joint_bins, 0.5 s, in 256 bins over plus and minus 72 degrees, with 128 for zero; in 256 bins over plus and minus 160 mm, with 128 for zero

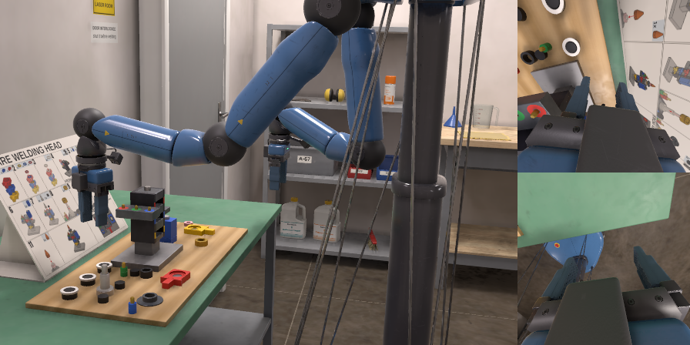R joints 27 -17 129 0 -112 -27, 292 -325 970, 0 0 -100, 0 -100 0, 94. L joints 1 31 70 0 -101 66, 617 225 976, 0 -1 -100, 92 -40 0, 45. Torso joints 801. Base. Camera -88 1485 1395, 23 -95 -21, -97 -24 3

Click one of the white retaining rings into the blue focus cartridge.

128 128 128 128 128 128 255 139 114 139 127 131 155 121 128 128 128 128
